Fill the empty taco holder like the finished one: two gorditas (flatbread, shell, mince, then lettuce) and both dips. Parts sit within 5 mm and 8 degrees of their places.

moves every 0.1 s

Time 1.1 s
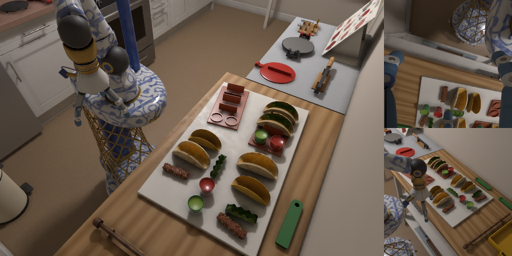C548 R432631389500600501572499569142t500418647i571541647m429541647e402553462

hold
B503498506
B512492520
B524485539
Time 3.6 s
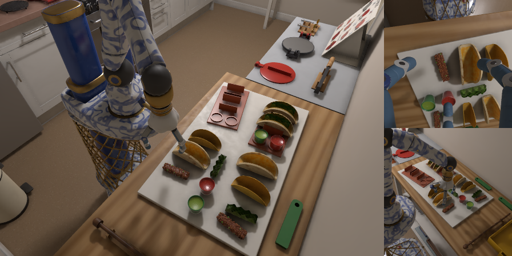C548 R484653375504600509596494527102t500438647i550529647m450529647e450552434

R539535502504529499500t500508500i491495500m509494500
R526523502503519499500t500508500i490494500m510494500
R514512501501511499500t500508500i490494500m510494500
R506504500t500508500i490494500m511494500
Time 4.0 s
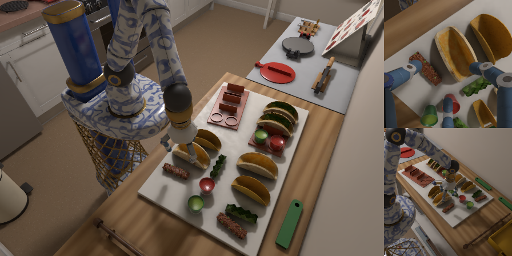C548 R496664375507599512600494496078t500448647i538522647m461522647e466558431

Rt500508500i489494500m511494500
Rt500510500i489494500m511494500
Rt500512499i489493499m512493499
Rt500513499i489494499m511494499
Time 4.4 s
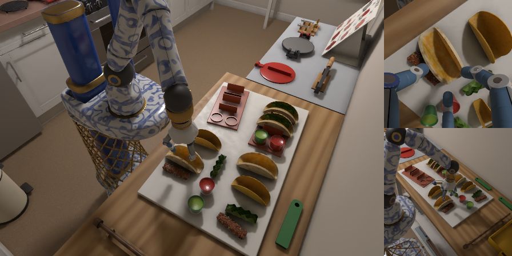C548 R497664375508599511600493495050t500460647i526515647m474515647e466558431

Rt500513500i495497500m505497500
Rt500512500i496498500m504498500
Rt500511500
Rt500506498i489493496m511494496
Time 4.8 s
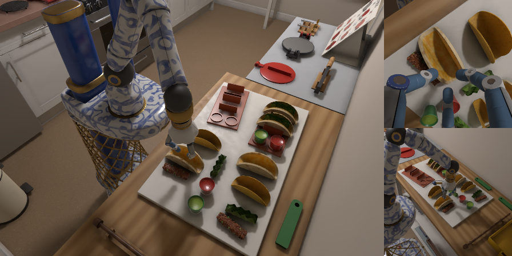C548 R497664375508599511600493495030t500475647i519511647m481511647e466558431

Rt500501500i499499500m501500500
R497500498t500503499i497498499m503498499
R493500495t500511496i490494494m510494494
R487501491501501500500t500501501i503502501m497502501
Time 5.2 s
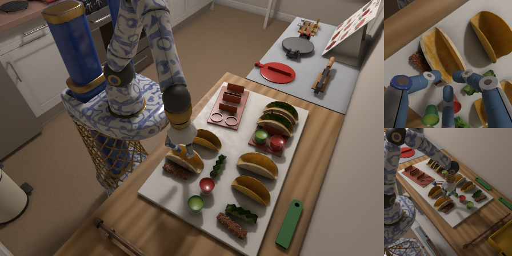C548 R496664374508599511600493495016t500482645i513507644m488507644e465558431

R482503488
R485508490
R492513495
R498517500e512506496
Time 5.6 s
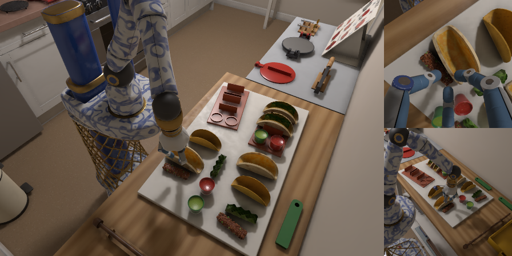C548 R490666371508599512600493495024t500479647i517510646m483510646e467559427

R501518502m499500500
R501517503
R501514502
R500510501
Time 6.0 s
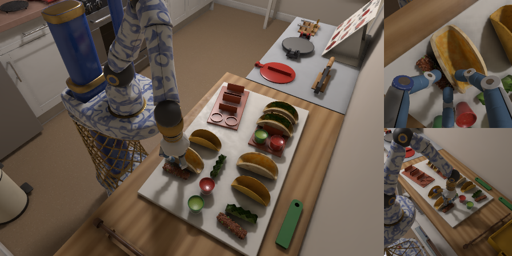C548 R490674372508599512600493495026t500479647i518510646m482511646e471561426

R500505501
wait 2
R500500500
hold
Rt500502500i499499500m501499500
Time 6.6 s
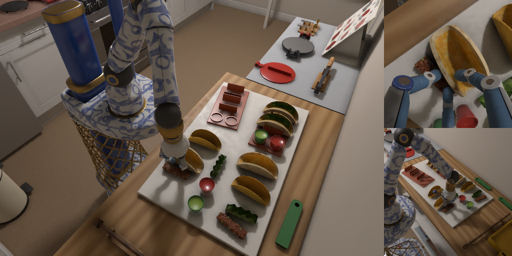C548 R490675372508599512600493495026t500479647i518510646m482511646e472561425

Rt500505500i496498500m504498500
Rt500505500
Rt500505500i496498500m504498500
Rt500505500i496498500m504498500
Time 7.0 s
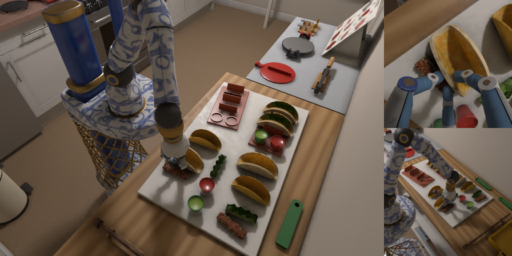C548 R490675372508599512600493495017t500484647i514508647m485509646e472561425

Rt500505500i496498500m504498500
Rt500505500i496497500m504498500
Rt500506500i500499500m504497500
Rt500506499m504497500
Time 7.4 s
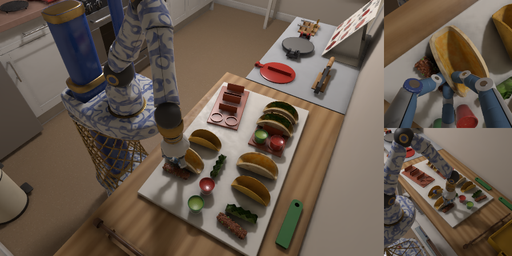C548 R490675372508599512600493495009t500489648i512507647m489506647e471561425

Rt500507499i500500499m505497500
Rm505497500
Rt500502499i498498499m503498499
Rt500504497i494495497m505497497
Rt500508495i490493495m509495494
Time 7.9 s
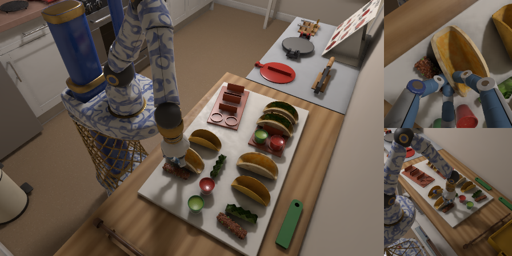C548 R490675372508599512600493495004t500493647i513508647m493504647e472561425

Rt500510495i488492494m510494493
R500496500t500509495
R500491500
R502477503500499500500
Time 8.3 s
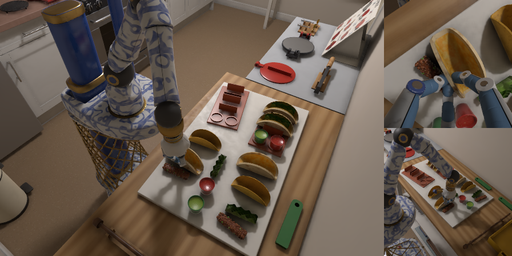C548 R491674372508599512600493495002t500494647i512508647m494504646e471561426

R506463508
R514455520501498500500
R523456533502497499500
R530468543502496499500
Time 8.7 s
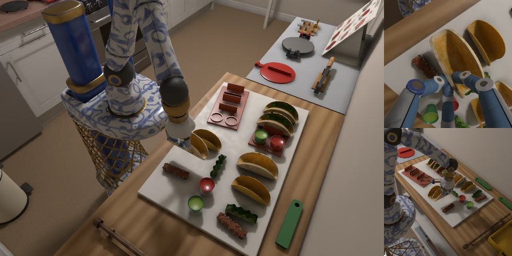C548 R496657380508599513600492497002t500494646i511508647m494504646e458554434

R533482548503496499500
R534493550503496499500
R535498550503495499500e499499512
R534501551503495499500e506501512
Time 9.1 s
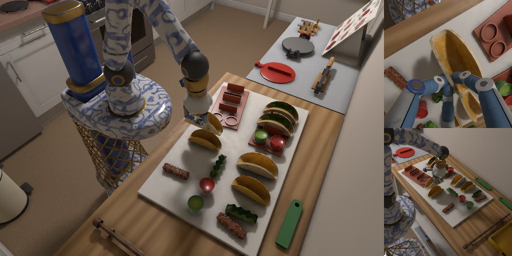C548 R510652400508598516600491503002t500494646i511508647m494504646e453552439

R535502551503496499500
R534503550503496498500
R534504549503495498500
R535505550503495498500
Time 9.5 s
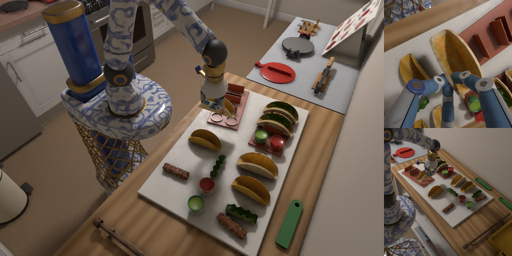C548 R524654421508598520599490509002t500494646i511507647m494504646e457554444

R535505550503496498500
R532505547503496498500
R529504543503496498500e518508516
R522503532
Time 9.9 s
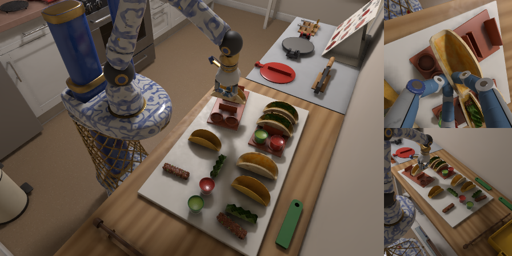C548 R537656441508597523598488515002t500494646i511507647m494504646e465557450

R513502519502499498500
R506501507
hold
hold
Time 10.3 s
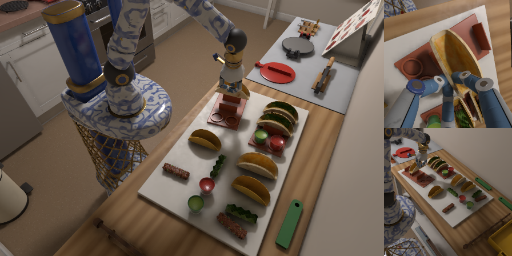C548 R541656446509596525598487516002t500494646i511507647m494504646e467558452

hold
hold
hold
R499505499500499501500
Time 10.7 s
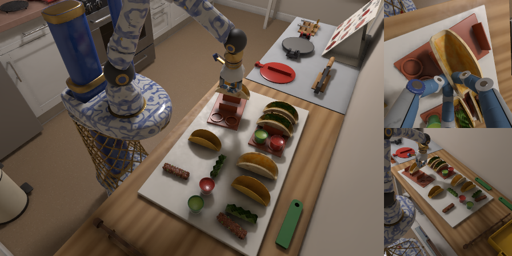C548 R541656446509596525598486516002t500494646i511507647m494504646e467558452

R499512498500498501500
R499520498499497501500
R498525498499497501500
R498526499
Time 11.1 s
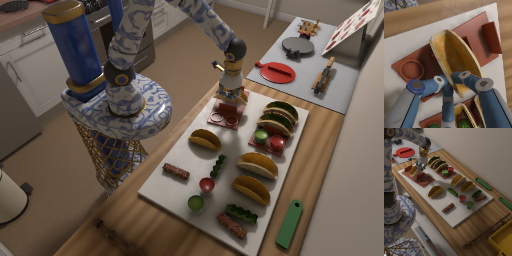C548 R540665445506597525597488520002t500494646i511507647m494504646e471560452

R499523499500499500500
R499518500
R499513500
R500508500
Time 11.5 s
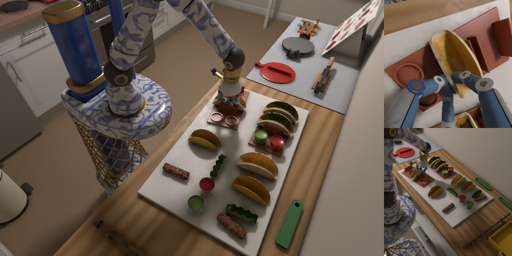C548 R540672445506597525597488520002t500494646i511507647m494504646e476562452

R500505500
hold
hold
hold
R501500500t500504498i495496497m505497497
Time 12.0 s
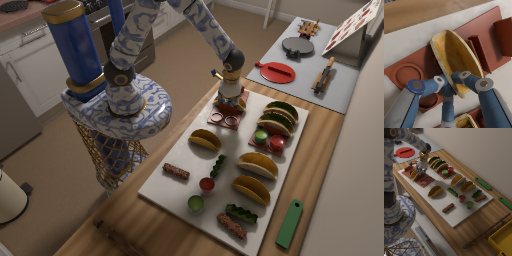C548 R540673445507597525597488520002t500494646i511507647m494504646e476563452

R501501500t500499500i499500500m501500500
Ri501500500m499500500
R500500500t500499500i501501500m499501500
R500499500t500498500i502501500m498501500
R500498500t500497500m497502500
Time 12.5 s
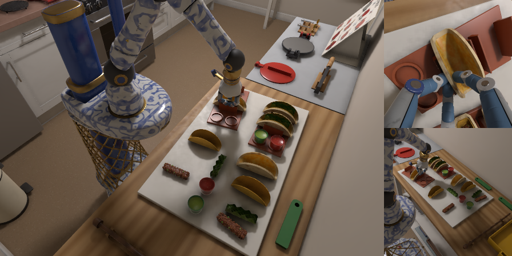C548 R540673445507597525597488520007t500492647i514509647m492505647e476563452

R500494500t500490500i507504499m492505500
R500489500t500489500i508504499m491505500
R501478497499501501500t500491500i505502500
R503470491499504502500i501500500e490495502
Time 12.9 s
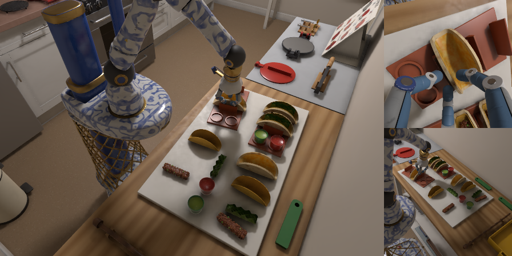C548 R540670445506597525597488520023t500482647i520512646m485509646e474561452

R508472479497511504500i498498500m498501500
R514479467495518506500m499501500
R518489456494523507500
R519496449493526507500
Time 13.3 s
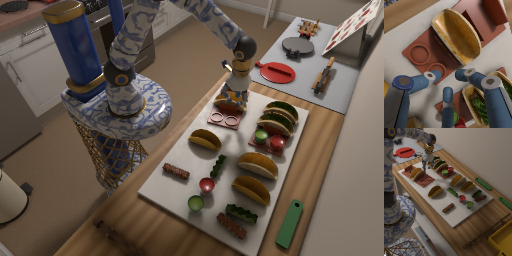C548 R546659432504598517600497497026t500479647i518510646m482510646e477563452

R520500448492527506500
R520501448491528506500
R520503448491528505500
R520504447490528504500e533530492
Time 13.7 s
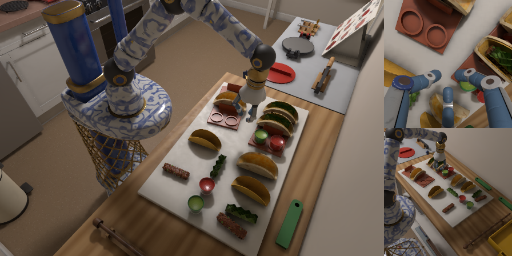C548 R553659413499600507593503463026t500479647i518510646m482511647e490573450

R520505448490528502500e531532489
R520506448490528501500e530534485
R518507452490525500500
R516506458491522500500
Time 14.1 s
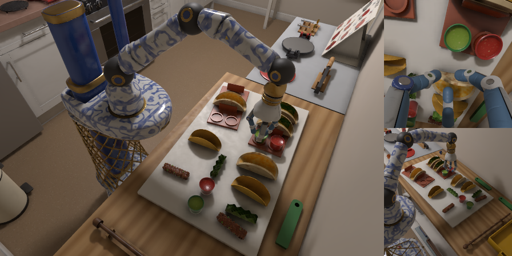C548 R562662388495600493568498427026t500479647i518510646m482511647e503587444

R511504472494515500500
R506502484497508499500
R502500494498503499500
hold
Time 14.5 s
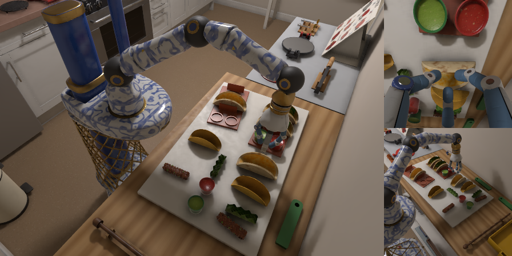C548 R565663380493599488556494418026t500479647i518510646m482511647e506593439

hold
hold
R500505500
R500511499500500499500
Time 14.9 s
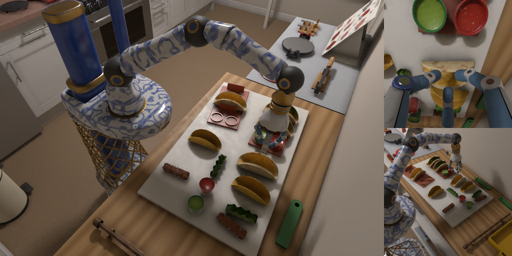C548 R565663380493599487557493418026t500479647i518510646m482511647e507593439

R499518498
R498522498
R498521498
R499517498
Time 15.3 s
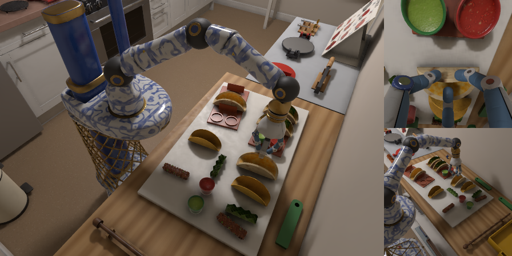C548 R564672379494599487556493418026t500479647i518510646m482511647e508595439

R499511498
R499507499
hold
hold
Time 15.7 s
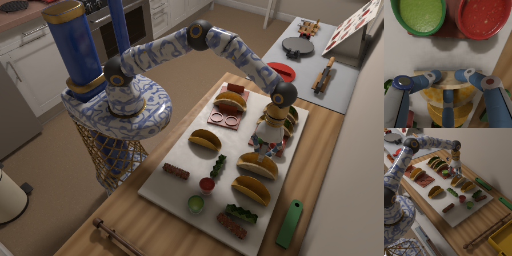C548 R564675379494599487556493418026t500479647i518510646m482511647e508596439

hold
Rt500505500i496498500m504498500
R500500500501500500500
Rt500505500i496498500m504497500
Rt500505500i496498500m504497500
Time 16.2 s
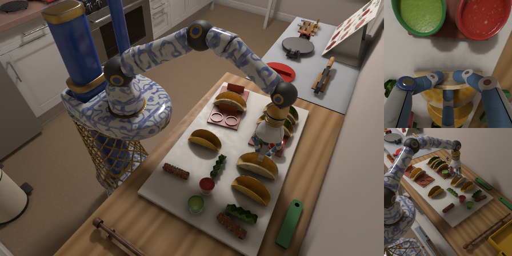C548 R564675379494599488556494418017t500484647i515508647m485509647e508596438

Rt500505500i496498500m504497500
Rt500505500i496498500m505498500
Rt500506500i496497500m505497500
Rt500506500i495497500m500500499
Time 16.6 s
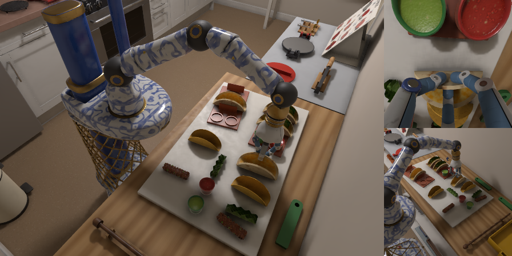C548 R564675379494599488556494418009t500489648i511506647m489507648e508596438

Rt500501499i495497500m500500499
Ri494497500
Rt500504498i498499498m504497498
Rt500508497i494497496m508495496
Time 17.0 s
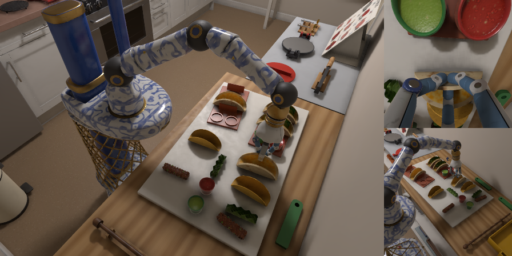C548 R564675379494599488556494418006t500490647i507503647m487508647e508596438

Rt500511496i491495493m512493494
Ri489494493m512492493
R500497500t500509496i490495494m512492493
R500493500
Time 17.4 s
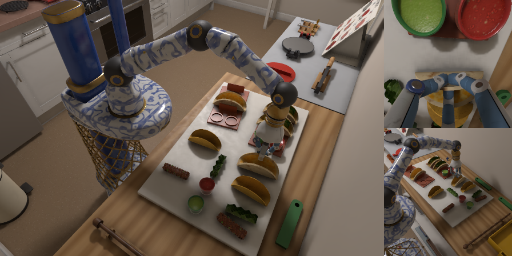C548 R564675379494599488556494418002t500493647i507504646m489508647e508596438

R500482502
R499467507
R498456519499500500500e489480516
R496453536498499501500e485476529
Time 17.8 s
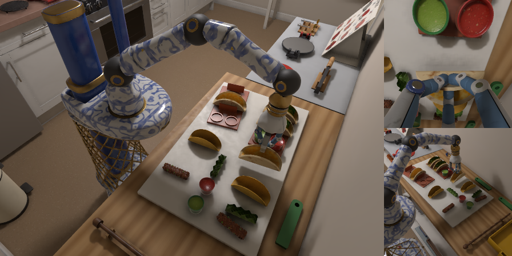C548 R564663382494599488556493418002t500494647i506504646m489508647e505590441

R495462550498498501500e482476537
R493477557498498501500e481480540
R493490560498499502500
R494497560498499502500
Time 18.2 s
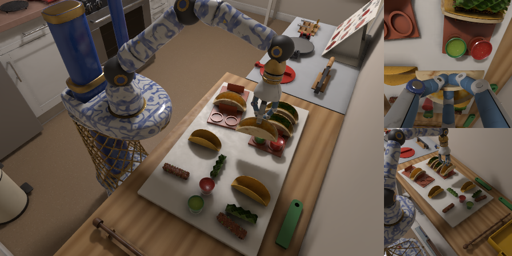C548 R561652404494599484558491419002t500494647i506504646m489508647e497582457

R494500560498499502500
R493500561499498501500
R493501561499498501500
R494502560498499501500e484501532
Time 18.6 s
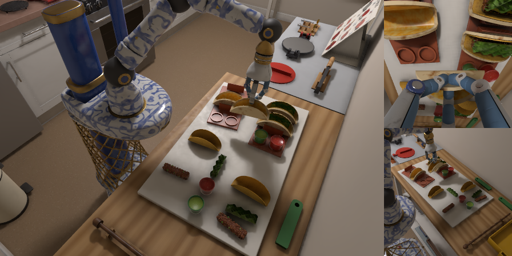C548 R559652430493598482560490421002t500494647i506504646m489508647e489578472

R494503560498499502500e486505532
R494504560498498502500
R493504560
R493504560499498501500
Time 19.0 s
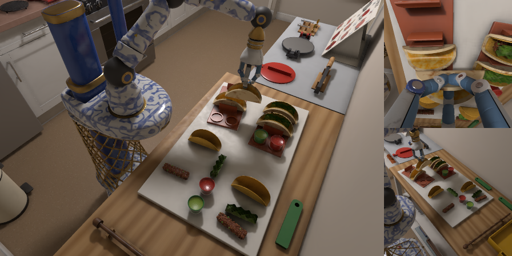C548 R556654455492597478562488423002t500494647i506504646m489508647e483580484

R494503557499499501500
R495503554498499501500
R495503542499499501500
R497502527
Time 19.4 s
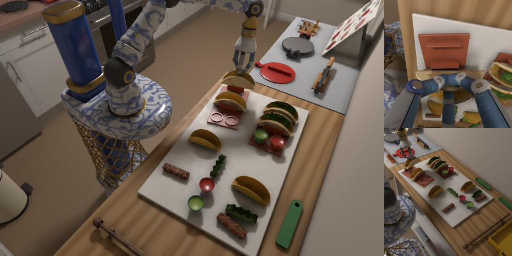C548 R554655477491597476564487424002t500494647i506504646m489508647e479583492

R499500512
R500500503500500500500
hold
hold
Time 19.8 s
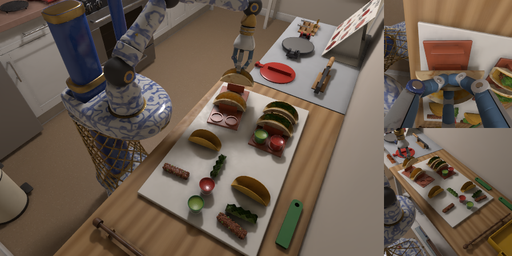C548 R553655480491597476564487424002t500494647i506504646m489508647e479584493

hold
hold
R499505500501500500500
R498512500e499504504
